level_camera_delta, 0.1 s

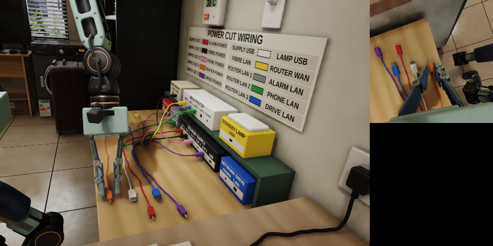R -148 359 487, 11 95 -31, -95 1 -32, 20. Camera 1129, 3 36 93, 100 -8 0

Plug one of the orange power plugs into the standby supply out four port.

R500500500500500500480
